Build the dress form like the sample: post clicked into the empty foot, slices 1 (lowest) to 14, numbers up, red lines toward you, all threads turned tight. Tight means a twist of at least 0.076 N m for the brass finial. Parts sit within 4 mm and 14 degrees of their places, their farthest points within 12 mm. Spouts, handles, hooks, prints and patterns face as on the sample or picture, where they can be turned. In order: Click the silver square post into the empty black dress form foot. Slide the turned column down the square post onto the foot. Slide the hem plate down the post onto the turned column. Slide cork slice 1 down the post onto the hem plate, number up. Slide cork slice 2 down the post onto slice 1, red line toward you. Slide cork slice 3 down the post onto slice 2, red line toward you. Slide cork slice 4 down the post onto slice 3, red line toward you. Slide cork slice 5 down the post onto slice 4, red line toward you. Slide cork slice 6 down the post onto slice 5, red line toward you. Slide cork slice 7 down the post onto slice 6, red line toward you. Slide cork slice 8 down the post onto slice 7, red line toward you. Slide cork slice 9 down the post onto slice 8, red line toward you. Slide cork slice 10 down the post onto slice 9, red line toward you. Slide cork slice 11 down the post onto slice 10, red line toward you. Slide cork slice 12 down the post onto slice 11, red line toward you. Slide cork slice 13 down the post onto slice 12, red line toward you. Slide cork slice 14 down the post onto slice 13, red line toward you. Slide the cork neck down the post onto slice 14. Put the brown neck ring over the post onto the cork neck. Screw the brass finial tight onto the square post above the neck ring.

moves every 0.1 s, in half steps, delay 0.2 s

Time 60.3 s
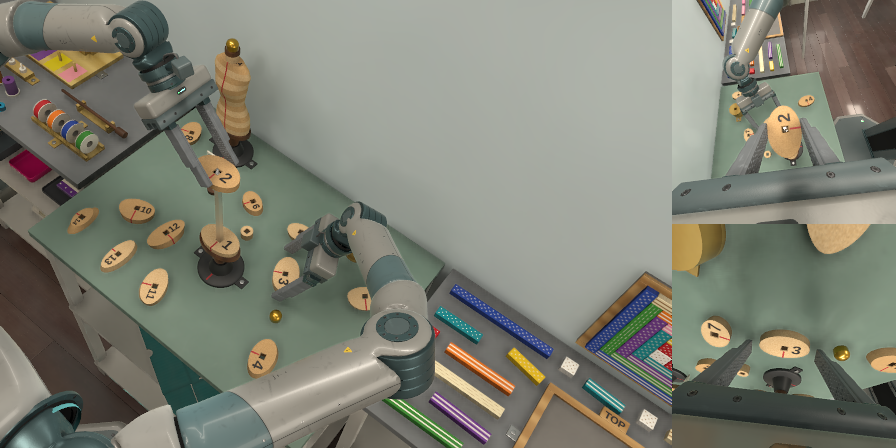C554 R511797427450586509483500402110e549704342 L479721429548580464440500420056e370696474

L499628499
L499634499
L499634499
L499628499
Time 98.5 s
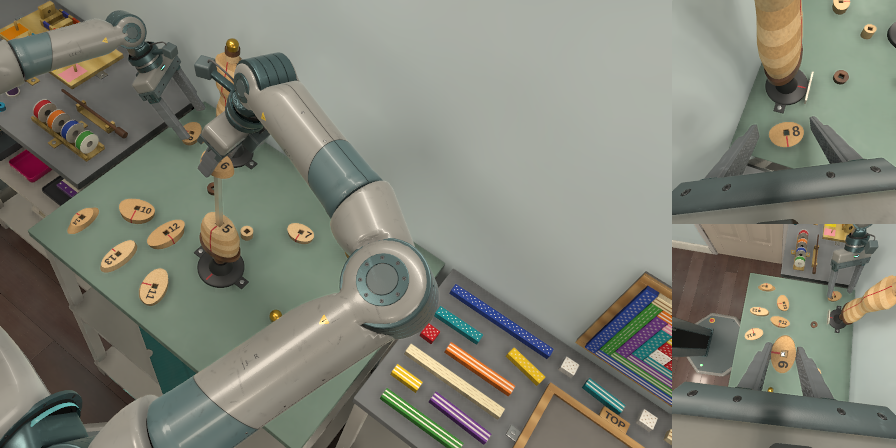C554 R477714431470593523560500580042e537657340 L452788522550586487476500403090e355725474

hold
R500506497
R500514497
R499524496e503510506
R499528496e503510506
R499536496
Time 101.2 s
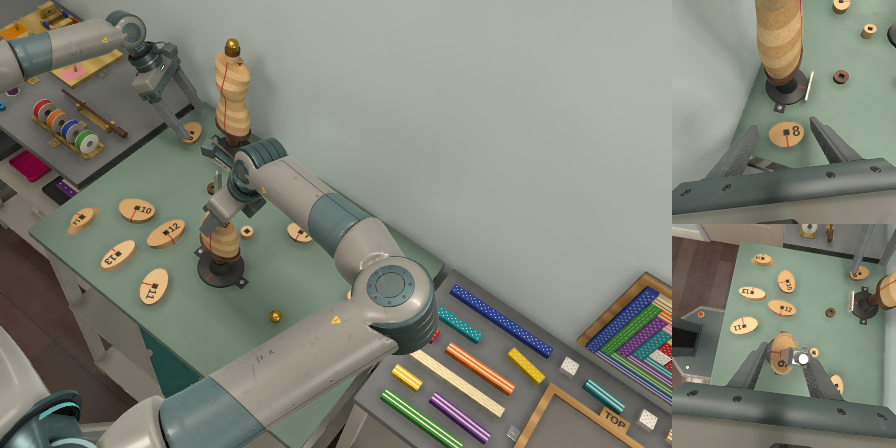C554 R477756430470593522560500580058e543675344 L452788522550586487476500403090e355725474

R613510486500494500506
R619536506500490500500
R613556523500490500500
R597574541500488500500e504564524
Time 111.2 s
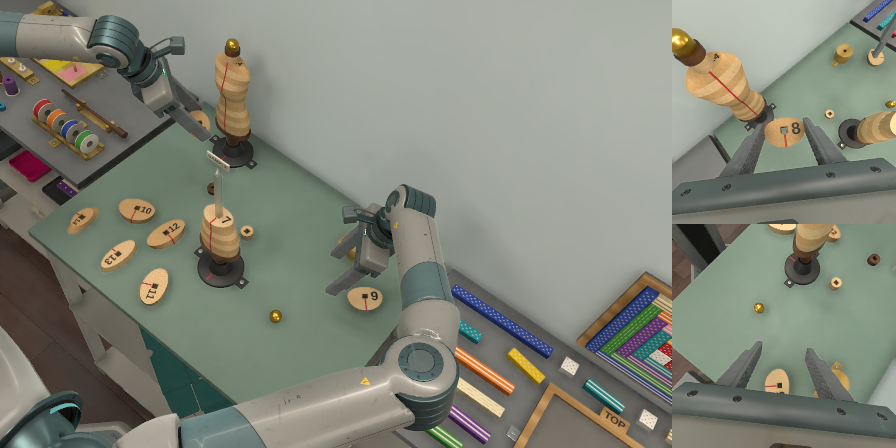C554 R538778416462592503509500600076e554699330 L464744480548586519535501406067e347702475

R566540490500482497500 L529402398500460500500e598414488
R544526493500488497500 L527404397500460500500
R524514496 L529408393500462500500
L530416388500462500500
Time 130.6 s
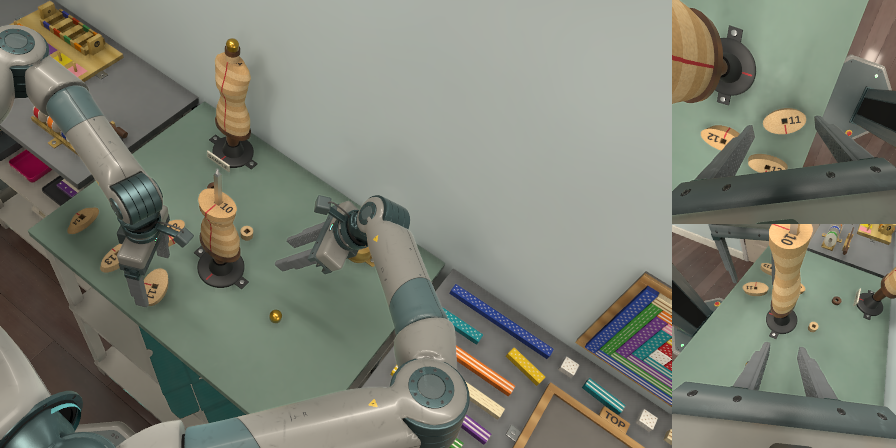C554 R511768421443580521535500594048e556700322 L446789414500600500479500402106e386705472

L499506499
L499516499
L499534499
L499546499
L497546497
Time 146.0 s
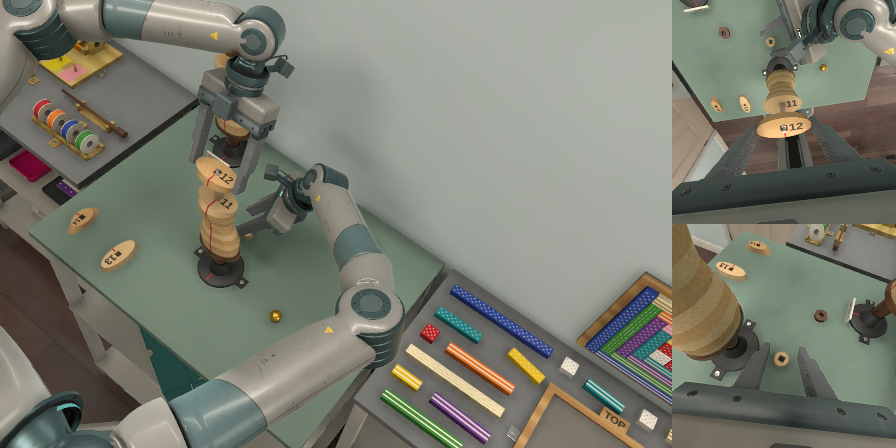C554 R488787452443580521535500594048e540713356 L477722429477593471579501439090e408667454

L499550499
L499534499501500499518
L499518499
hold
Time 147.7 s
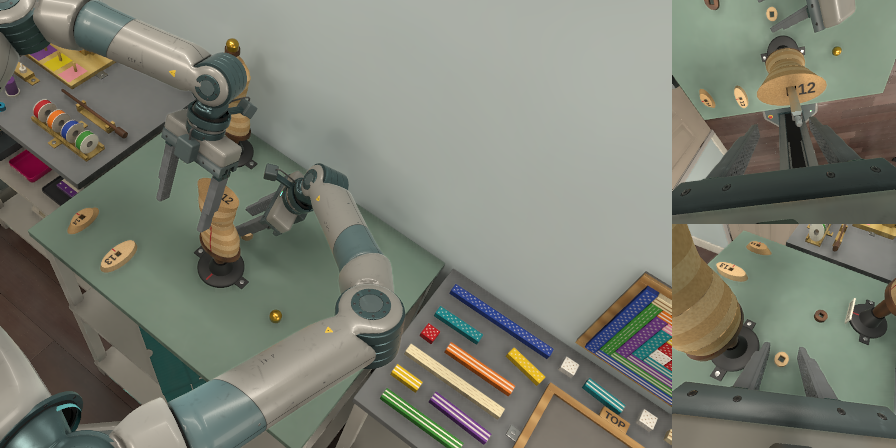C554 R488787452443580521535500594048e540713356 L461738418477593471579500439072e395672463

L408610513
L414610524
L416612532
L421612539
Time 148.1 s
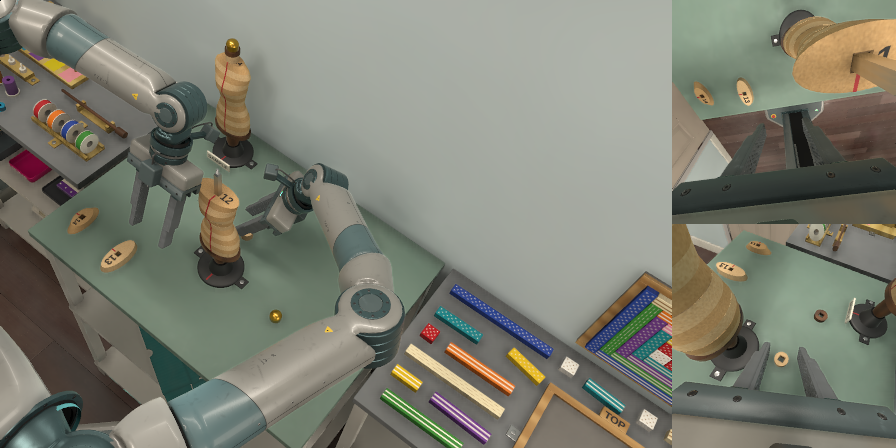C554 R488787452443580521535500594048e540713356 L446754417478593471579500439064e383679469

L425612544
L431608547e436562515
L439596544
L449580539
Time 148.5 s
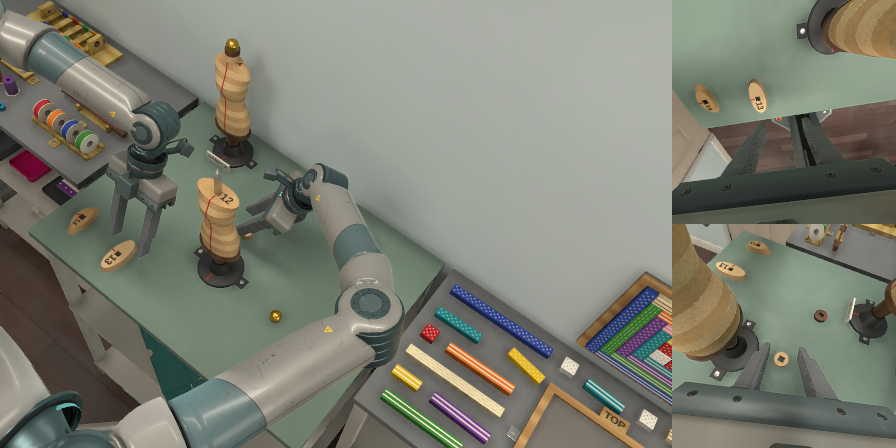C554 R488787452443580521535500594048e540713356 L433772423477593470579500439064e371690473

L462558530
L474540520
L484522510
hold
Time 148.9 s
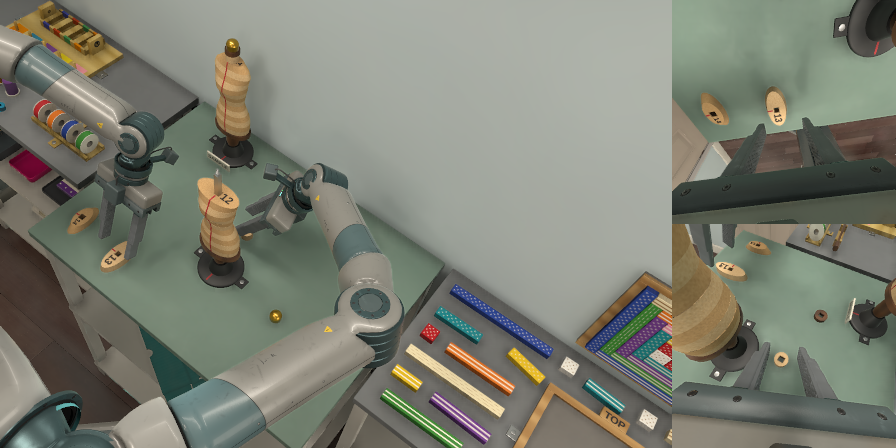C554 R488787453443580521535500594048e540713356 L424786430477593470579499439064e362699475

hold
hold
hold
hold
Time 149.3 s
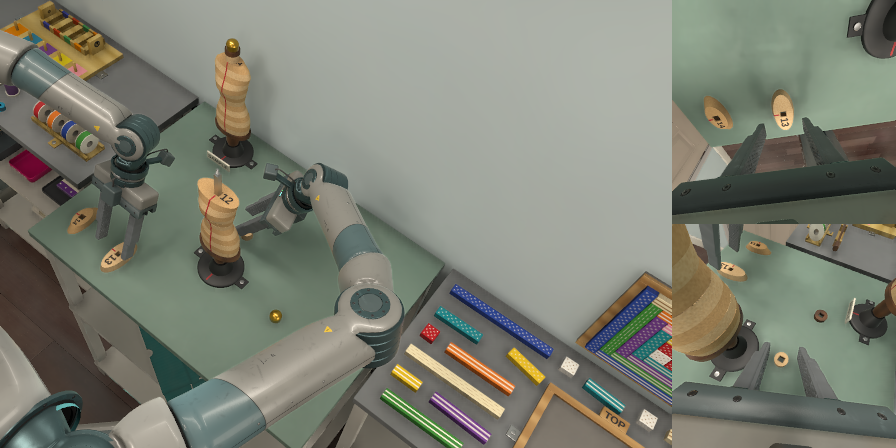C554 R488787452443580521535500594048e540713356 L423788431477593470579500439064e361699475

hold
L503498497
hold
hold
L500498497
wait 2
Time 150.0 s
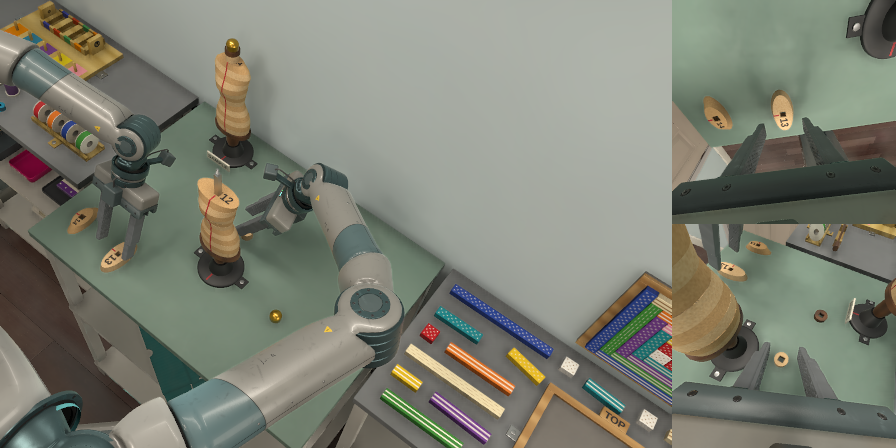C554 R488787452443580521535500594048e540713356 L423788431477593470579500439064e361700475

L500506497
L500516497
L500534497
L499546499
L499546499
L499536499
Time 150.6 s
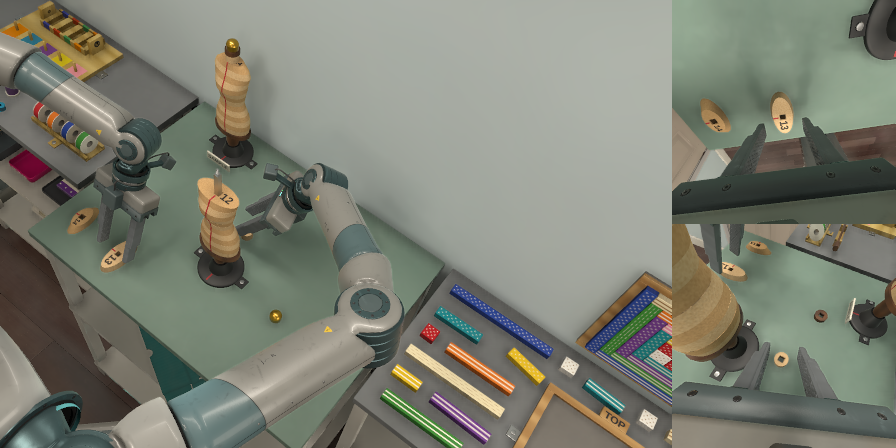C554 R488787452443580521535500594048e540713356 L423792431477593470579500439064e362701475

L499522499
L499512499
L500504497500498500500
hold
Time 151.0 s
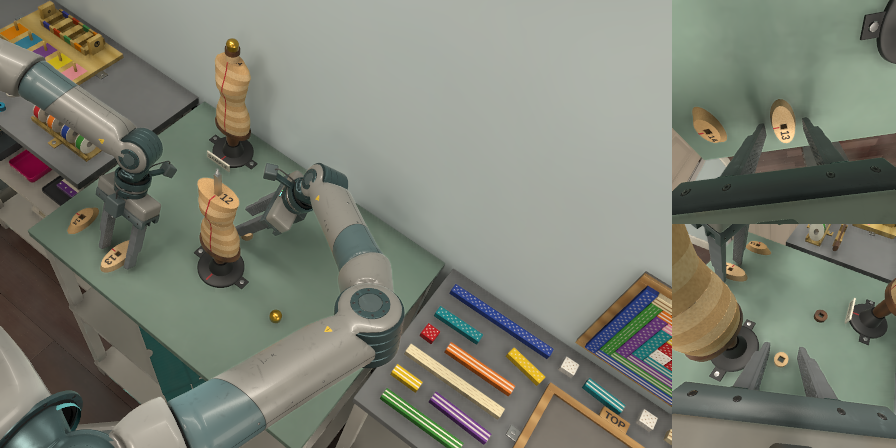C554 R488787452443580521535500594048e540713356 L423798431477593470579500439064e363705475

hold
L500498497500500500475
hold
hold
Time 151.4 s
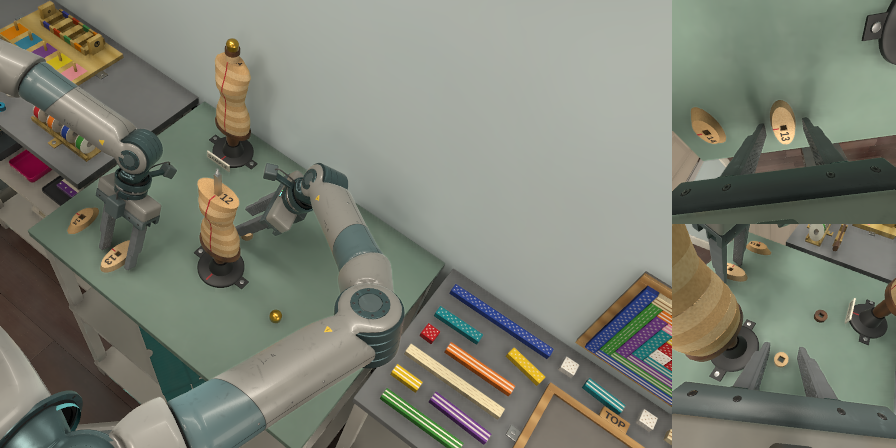C554 R488787452443580521535500594048e540713356 L423798431477593470580500440064e363705475

hold
L499496499
L499486499500500500497
L501470499500498500500
L507440499500488500500
L514412497501476501500e487446499
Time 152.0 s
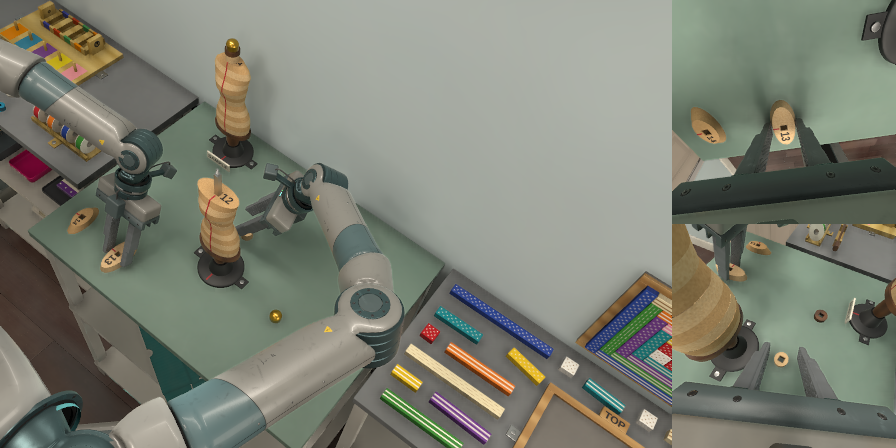C554 R488787452443580521535500594048e540713356 L423797431477593470580500439041e363705475

L523390497501464501500
L530380496500456500500
L535380496500452500500
L538384496500450500500
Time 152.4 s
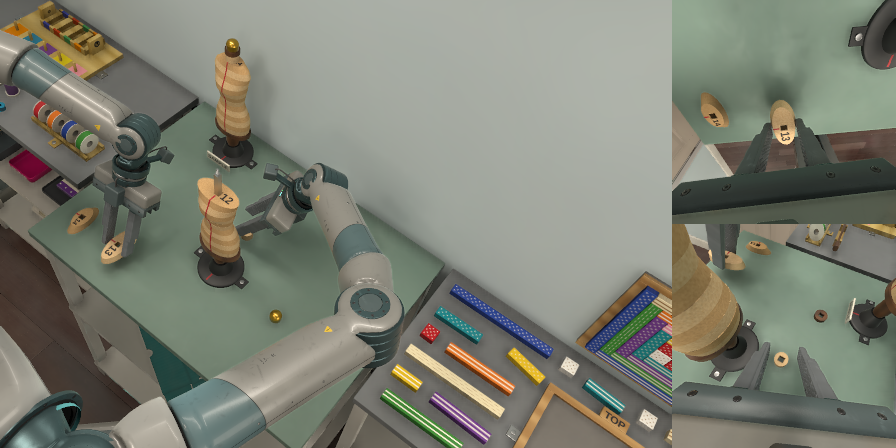C554 R488787452443580521534500594048e540713356 L426784431481593468587500450041e359696475

L540388494500450500500
L540392494500450500500
L541394496500450500500
L540396497499450501500e493440487
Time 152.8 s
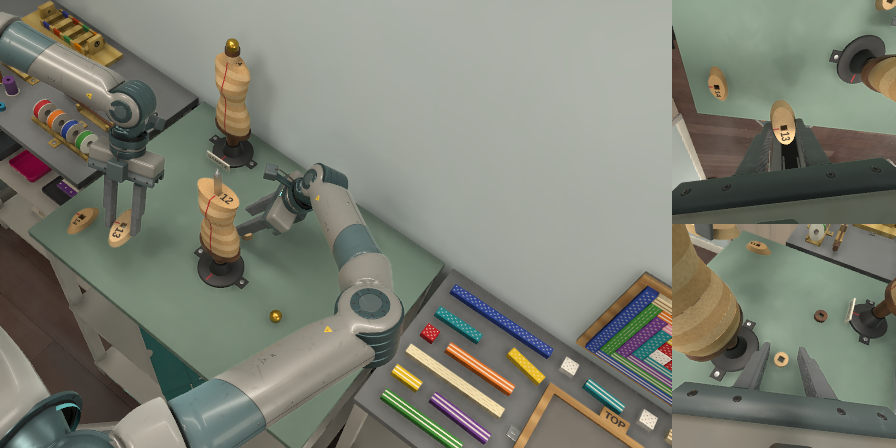C554 R488787452443580521535500594048e540713356 L431768431490593465596500472041e357689474

L540398497497450500500
L538398496499450499500
L540400494500450500500
L540400494500450500500
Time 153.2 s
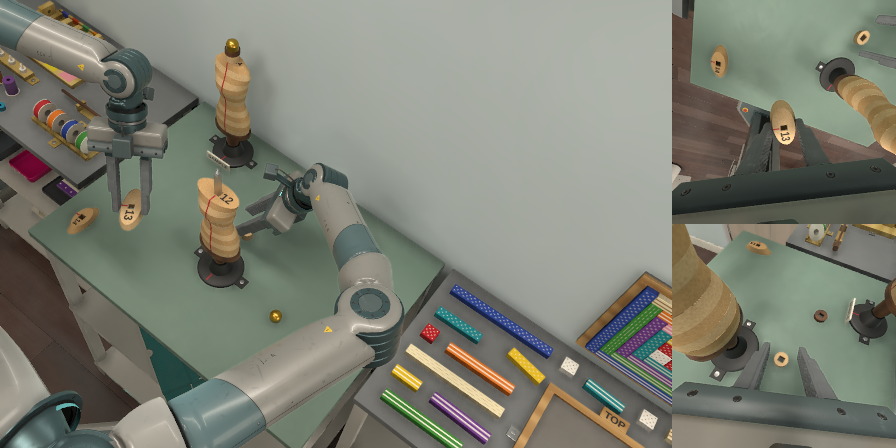C554 R488787452443580521535500594048e540713356 L437752431499593463600500499041e355679472

L544402496500450500500
L547402496500450500500
L552404496500450500500
L561406496500450500500
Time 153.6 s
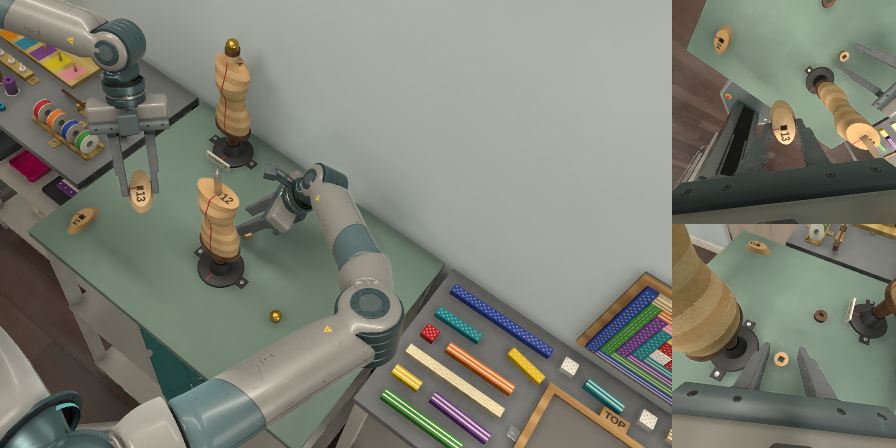C554 R488787452443580521535500594048e540713356 L445735430511593464596500530041e354668469

L571412495500450500500
L582420495500450500500
L596436495500450500500e562440469
L606450493499452499500e574446466
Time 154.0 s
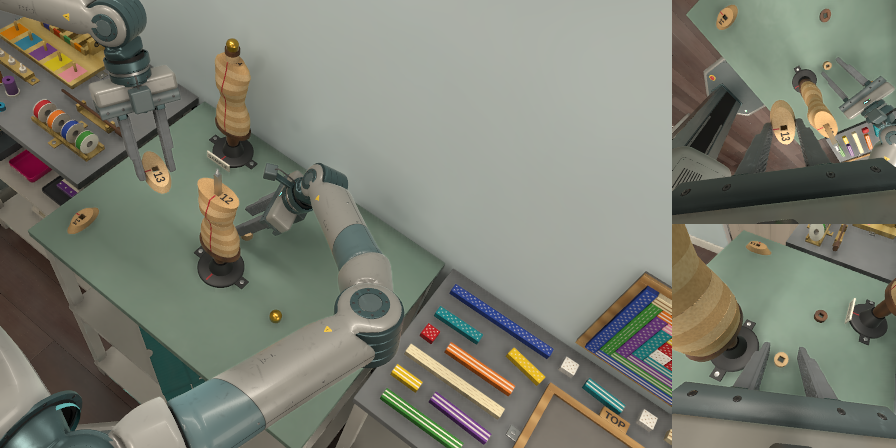C554 R488787452443580521535500594048e540713356 L453722430519593468586500551041e356661466

L603470493500456497500e576456469
L595486493501464499500
L572498496501474499500
L551502497501484499500
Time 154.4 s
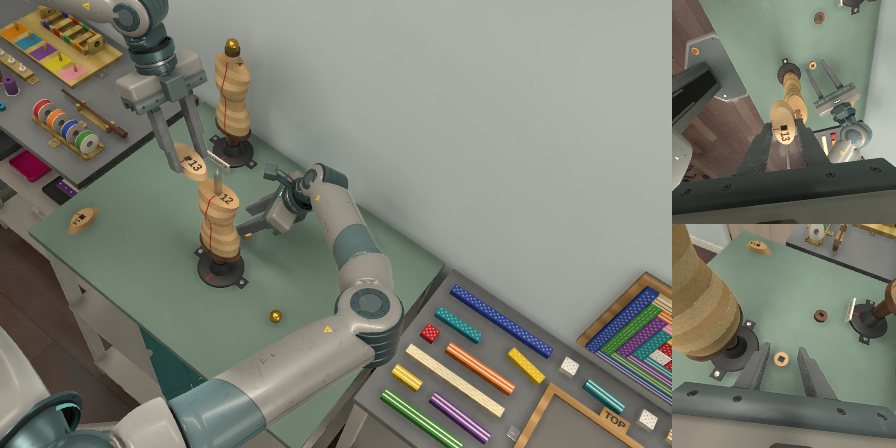C554 R488787452443580521535500594048e540713356 L468714429526593473569501572041e366651460

L528502497
L513500499
hold
hold
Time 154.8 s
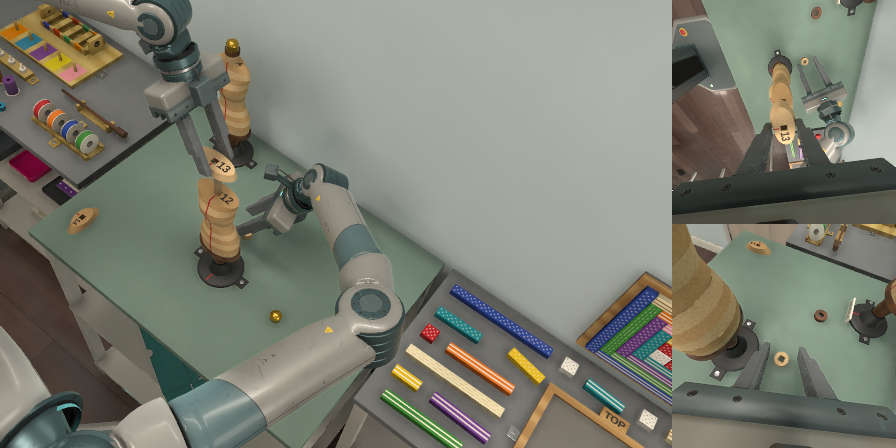C554 R488787452443580521534500594048e540713356 L478714429529593477561500580041e374649458

hold
L499508499500498500500
L499516499
L499526499
L499532499
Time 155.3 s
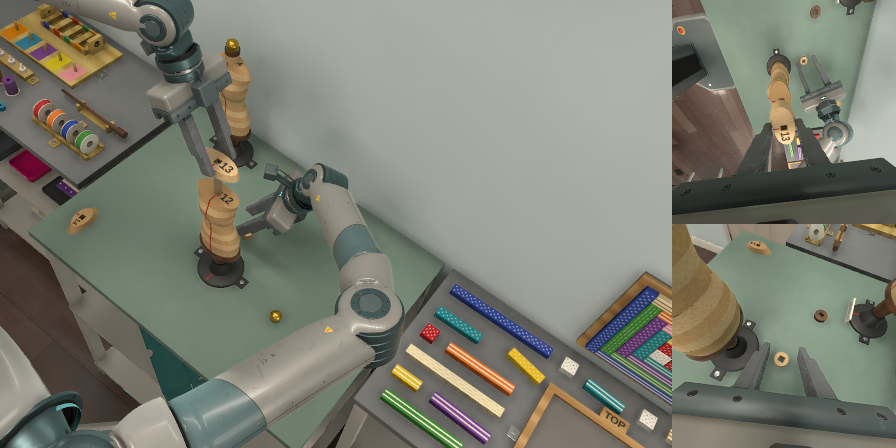C554 R488787452443580521535500594048e540713356 L479714429530593478560500580041e375649457

L497544497
L497556497
L497566497
L499570499
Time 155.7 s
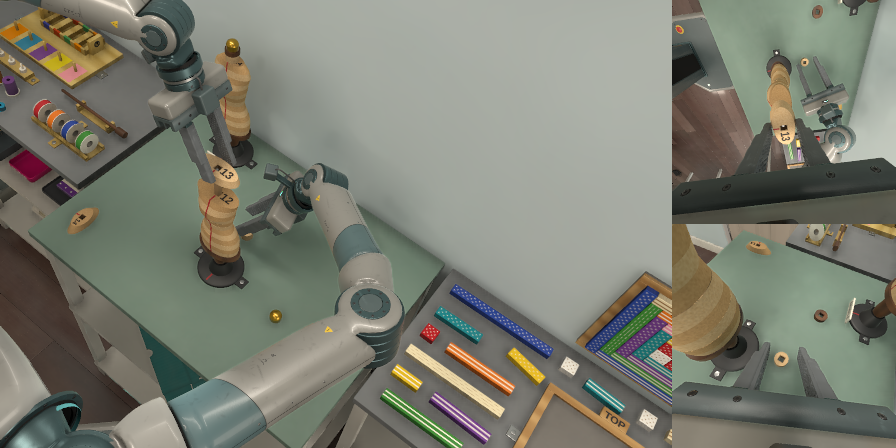C554 R488787452443580521535500594048e540713356 L479719429530593478560500580041e375650458

L499558499
L499542499500500500516
L499524499
hold
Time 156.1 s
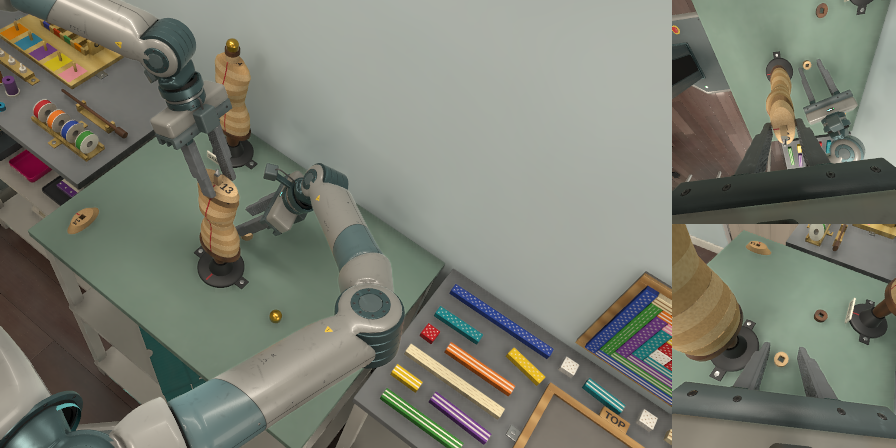C554 R488787452443580521535500594048e540713356 L479729429530593478560500580041e376655461

hold
hold
hold
hold
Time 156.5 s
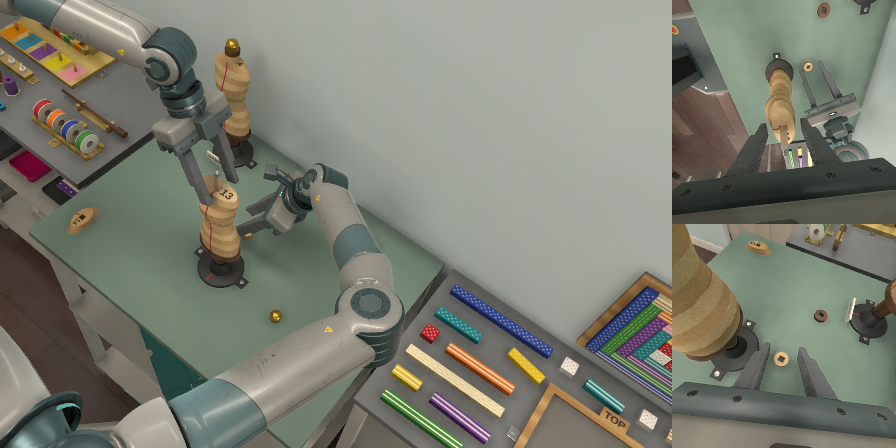C554 R488787452443580521535500594048e540713356 L479733429530593478560500580057e376656461

L489492506
L473486515
L446476534
L421472548
L398482559500510497500
L387502559497520497500
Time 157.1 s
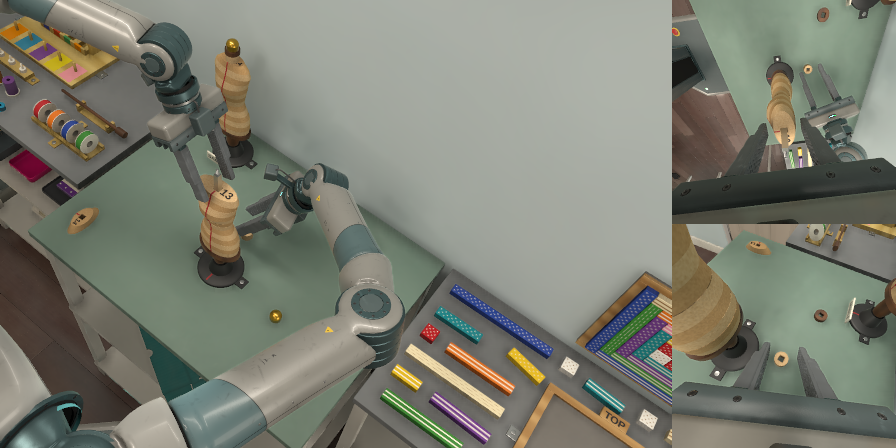C554 R488787452443580521535500594048e540713356 L476731431530593478560500580057e373656462

L387526551496534496500
L395548539494544494500
L407562525494550494500
L417570515493552496500
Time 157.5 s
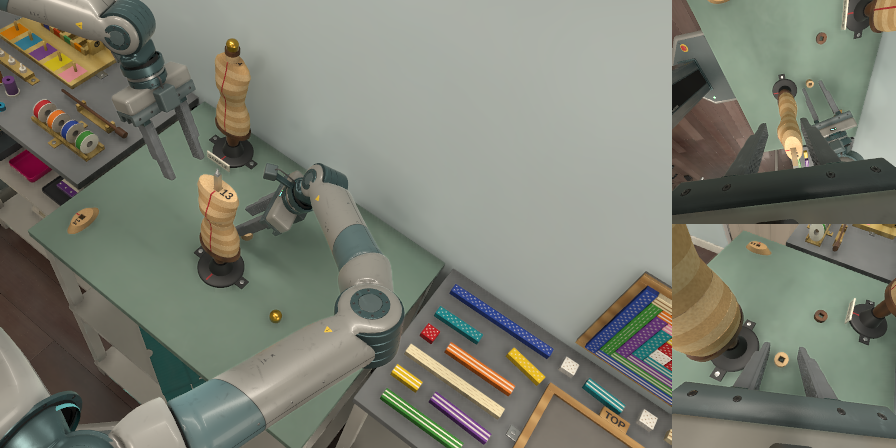C554 R488787452443580521535500594048e540713356 L460730441529592474566500575057e355662466

L422572510493552496500
L426572508493552496500
L429570508492552497500
L431568510492552497500e489556511
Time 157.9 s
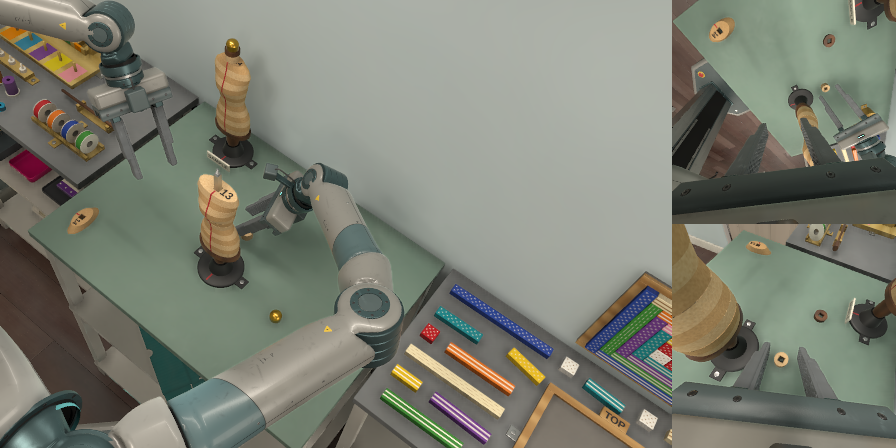C554 R488787453443580521535500594048e540713356 L446741444524590464584500554057e345674470

L432568508492552497500
L432568508492552497500
L432568508492554500500
L432568508492554500500
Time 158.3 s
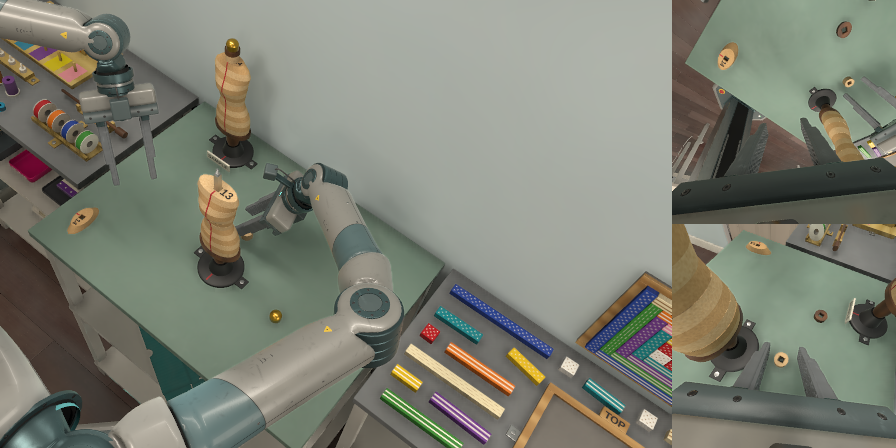C554 R488787453443580521535500594048e540713356 L435752446514588454596500529057e341684472

L432570508492554500500
L432570508492552500500
L429570508493552501500
L428572510492552503500
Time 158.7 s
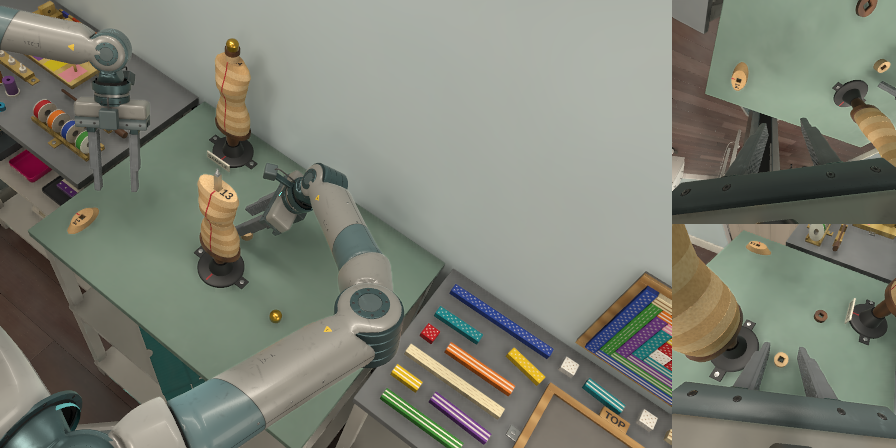C554 R488787453443580521535500594048e540713356 L424763448500585448600500500057e340692473

L425574510492552503500
L425576510492550503500e516536504
Re496500507 L431572510493546504500
L436562510494540503500
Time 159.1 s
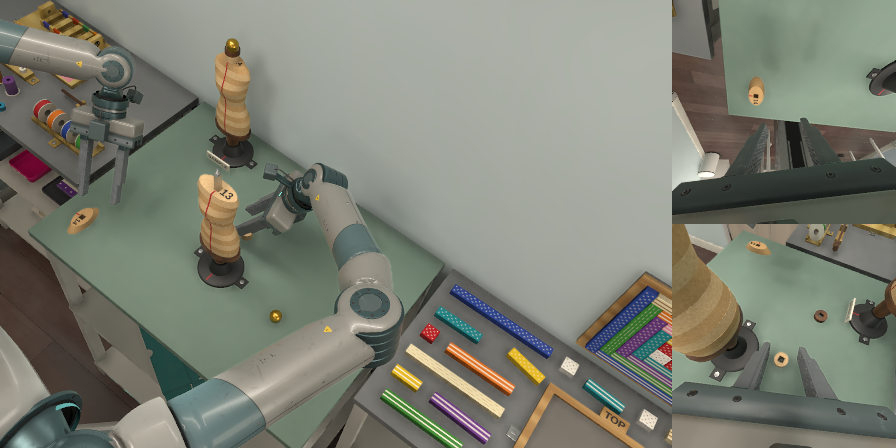C554 R488787453443580521535500594048e540713356 L413774450484583446596500472057e341699474

L450548507497530503500
L463534503499520501500
L479520501
L490508499500506500500
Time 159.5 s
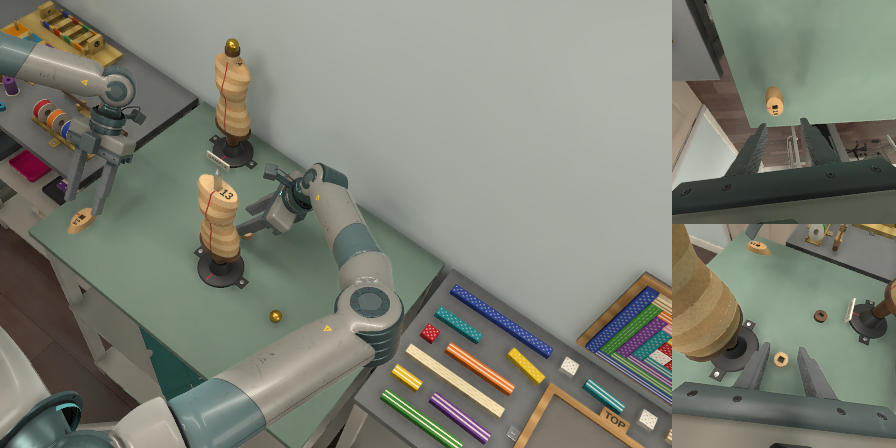C554 R488787453443580521535500594048e540712357 L403785452471580448587500451057e343703474

L496502499
hold
hold
hold
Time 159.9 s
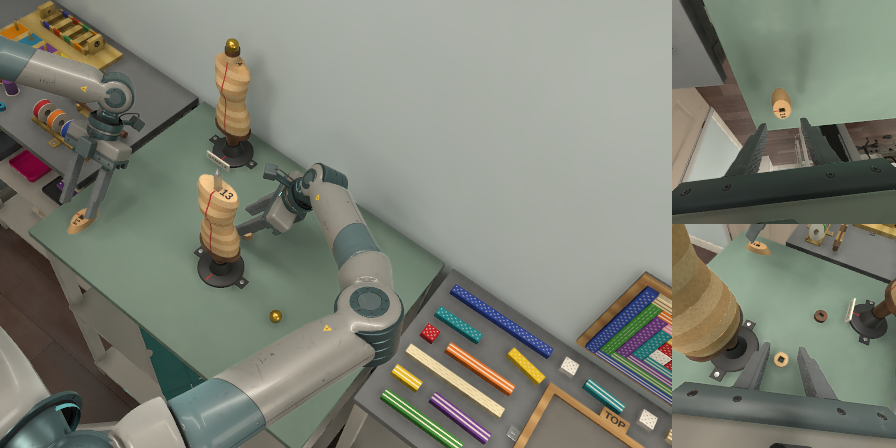C554 R488787453443580521535500594048e540712357 L400788453468580449584500447057e342704474

L501506499
L503516497
L503534497
L500546497501500501500
L500546497
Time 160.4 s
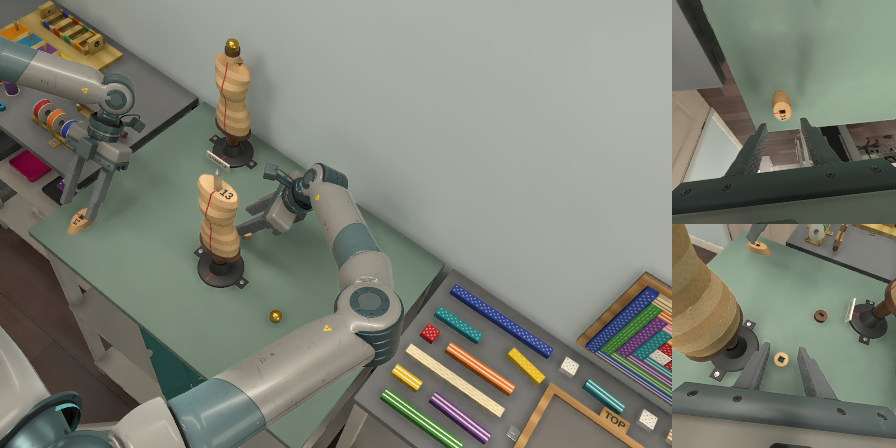C554 R488787453443580521535500594048e540712357 L400789453468580449585500447057e343705474

L500536497
L500522497
hold
hold
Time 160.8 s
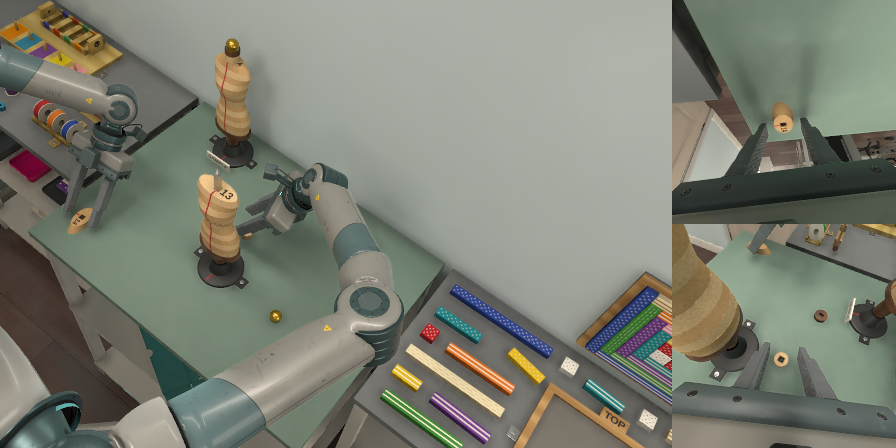C554 R488787453443580521535500594048e540712357 L400796453467580449585500447057e344708475

hold
L500498497500500500474
hold
hold
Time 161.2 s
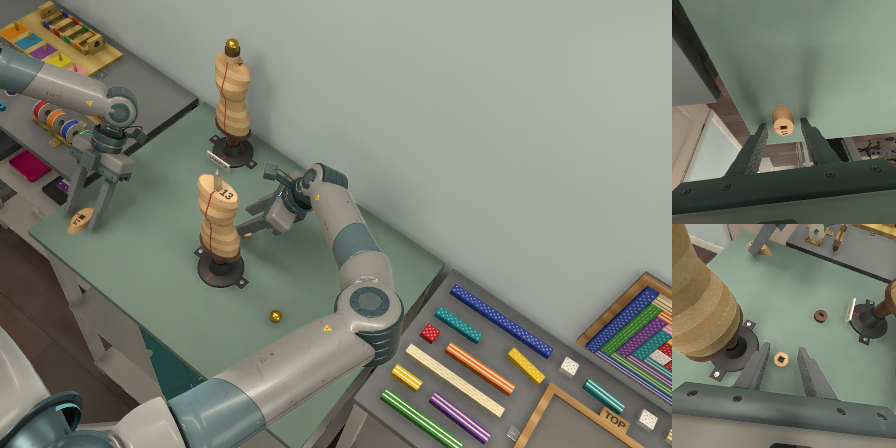C554 R488787453443580521535500594048e540712357 L400797452468580449585500447056e345709475

hold
L501496499
L501484499
L503466497500498500500
L513434493500488500500
L528404489500476500500
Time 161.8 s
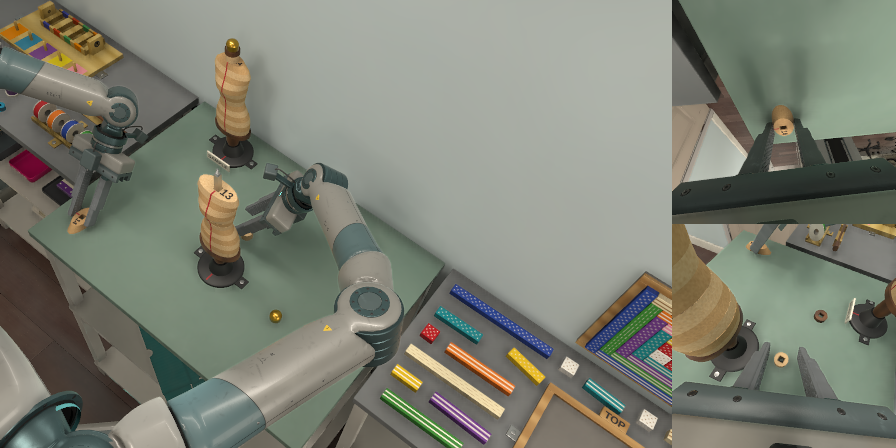C554 R488787453443580521535500594048e540712357 L400797452468580449585500447035e345709475

L548380483500464500500
L562370478500456500500e494442497
L574368475500452500500
L578372473500448500500
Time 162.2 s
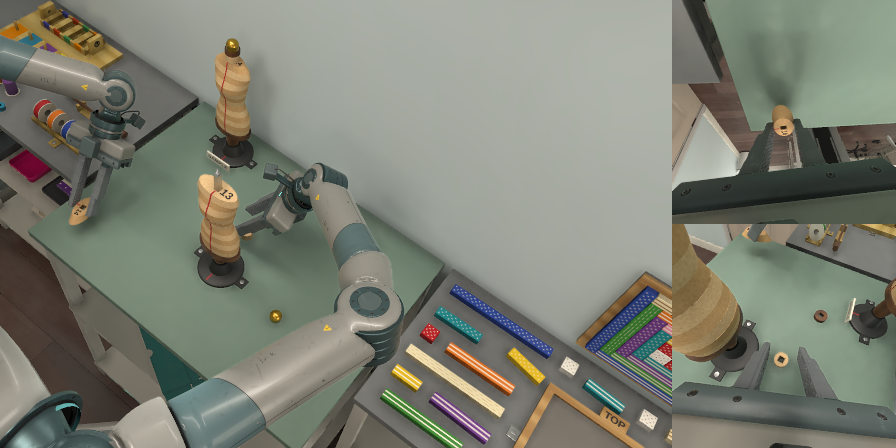C554 R488787453443580521535500594048e540712357 L404785452473580446589500455035e342704474

L581376473497448500500
L581380473497446500500
L581384473497446500500
L579386472499446499500
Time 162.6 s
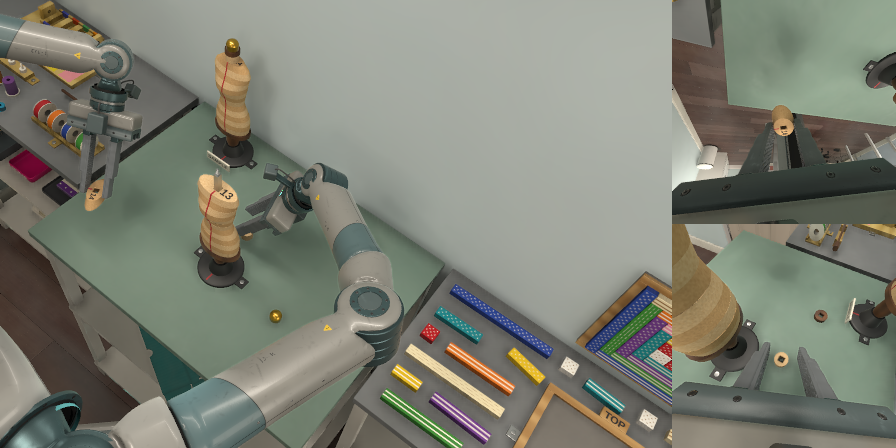C554 R488787453443580521535500594048e540712357 L416765448488580442598501481035e341694474

L578388473500446500500e501442490
L578388473500446500500
L578388473500448500500
L581390473499448499500
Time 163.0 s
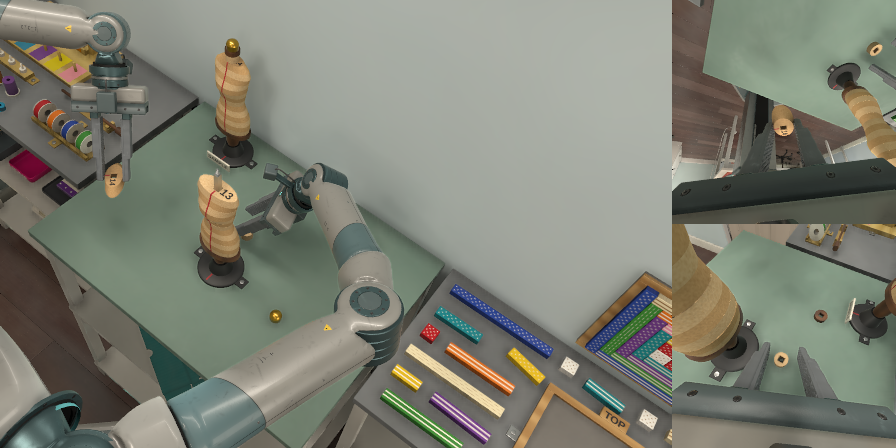C554 R488787453443580521535500594048e540712357 L428747444506580440599501510035e340687472

L585392472499446499500
L591396472499446499500
L600402468499446499500
L610410463499446499500
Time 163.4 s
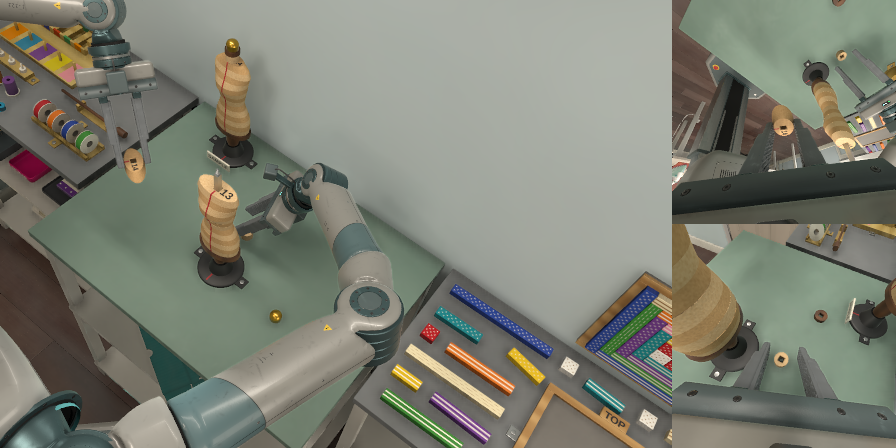C554 R488787453443580521534500594048e540712357 L441730440522580444593501538035e341677470

L623426459500448500500e565422478
L630444458501450499500
L625468461501456499500
L609486465500464497500
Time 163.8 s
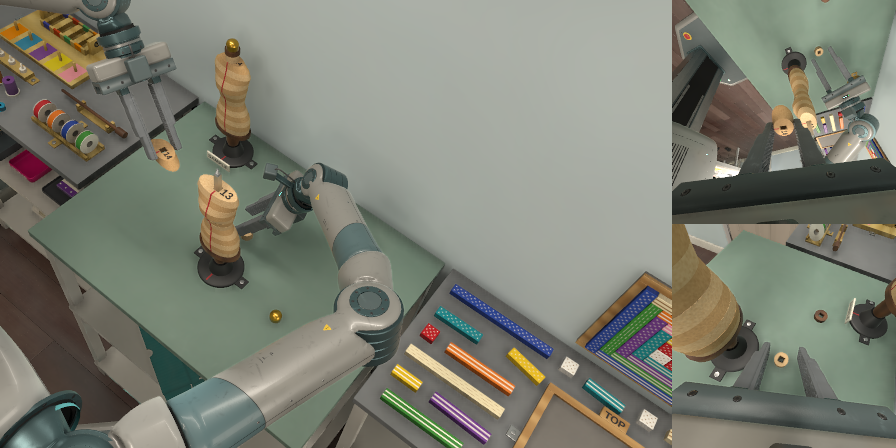C554 R488787453443580521534500594048e540712357 L460715435539580454576501565035e350662466

L582498475500474497500
L555502482
L531502489500492500500
L513500493500496500500
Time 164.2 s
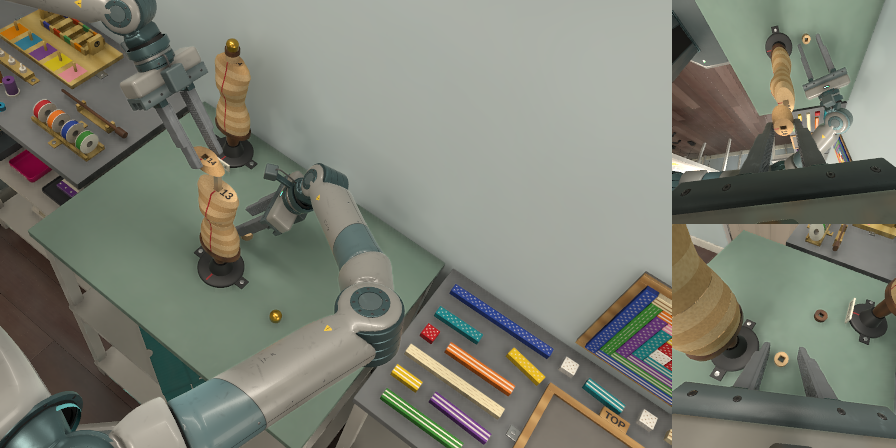C554 R488787452443580521535500594048e540712357 L475713430546580462563501578035e359656463

L504500496
hold
hold
hold
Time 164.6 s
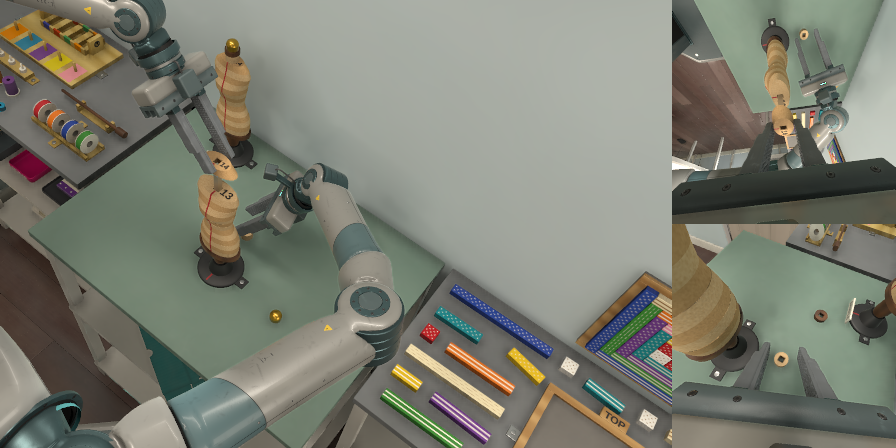C554 R488787452443580521535500594048e540712357 L479713429548580464560500580035e362655462

hold
R500506497 L499506499
R500516497 L497512500
R500534494 L497522500
R499546496 L497528500
R499548496 L499536499
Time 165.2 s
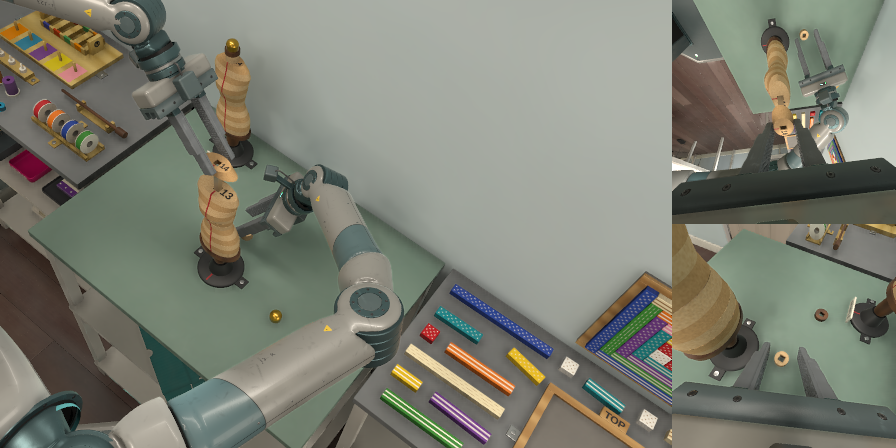C554 R488789452443580521535500594048e540713357 L479714429548580464560500580035e362655463

R499538499 L500544497
R499522499 L499550496
L499556499
L499546499
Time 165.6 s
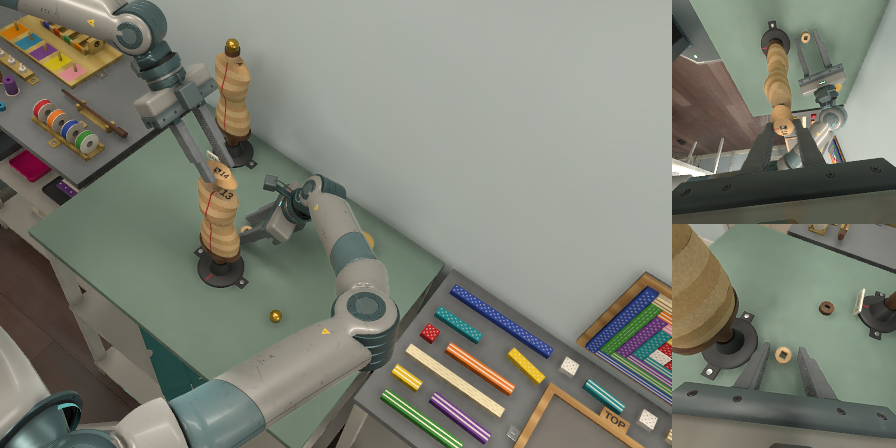C554 R488796452443580521534500594048e539717357 L479720429548580464560501580035e362657464

R500500497 L499534499
L499520499
hold
hold
